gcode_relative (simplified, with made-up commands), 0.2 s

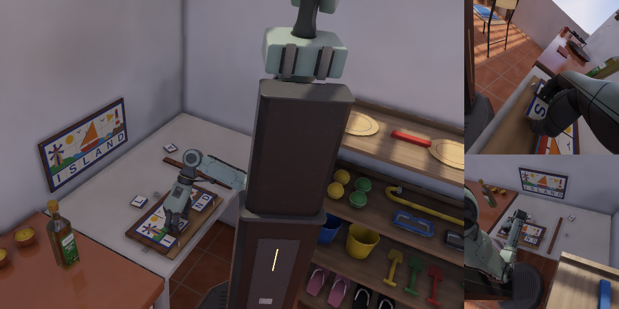R 71 331 52, 1 -1 -100, -88 48 -1, 51, tips 19 20 149, 30 90 150, 8 90 150, -14 52 67. Base. Camera -954 224 1145, 81 -6 -59, -1 -100 8

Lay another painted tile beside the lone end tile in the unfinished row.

G91 G1 X-0.4 Y0.1 Z-1.0 A0.0 B0.0 C0.0 S36.4
